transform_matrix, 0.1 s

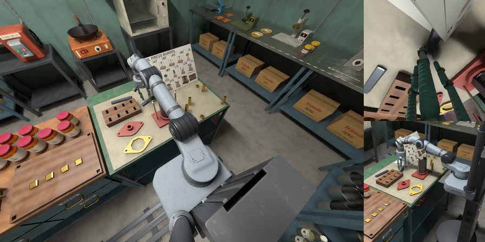R 730 -29 40, 1 -1 -100, -26 -96 1, 57. Base. Camera -1 129 746, 46 -31 -83, -56 -83 0
matrix: 0.965 -0.264 0.006 0.730 -0.264 -0.965 -0.008 -0.029 0.008 0.006 -1.000 0.040; gripper: 0.057
base: 0.000 0.000 0.000

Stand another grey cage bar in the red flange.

matrix: 0.965 -0.263 0.008 0.730 -0.263 -0.965 -0.007 -0.028 0.009 0.004 -1.000 0.030
